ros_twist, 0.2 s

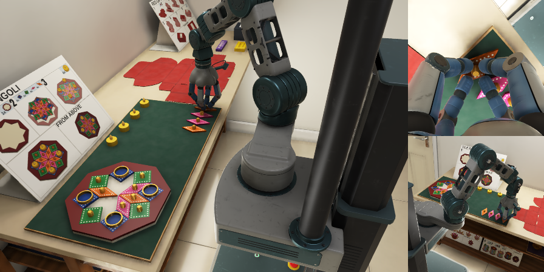R 358 -381 37, -1 0 -100, -3 100 0, 19, tips 0 -19 158, 19 0 157, 0 19 158, -19 0 158. Base. Camera 7 636 665, 27 -76 -59, -95 -31 -4

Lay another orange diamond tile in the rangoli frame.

twist: {linear: {x: 0.000, y: 0.000, z: -0.020}, angular: {x: -0.01, y: -0.03, z: 0.00}}
gripper: {position: 0.019}
thumb: {thumb_x: 0.000, thumb_y: 0.000, thumb_z: 0.000}
index: {index_x: 0.000, index_y: 0.000, index_z: 0.000}
middle: {middle_x: 0.000, middle_y: 0.000, middle_z: 0.000}
ring: {ring_x: 0.000, ring_y: 0.000, ring_z: 0.000}
cmd_vel: {linear: {x: 0.000, y: 0.000}, angular: {z: 0.00}}
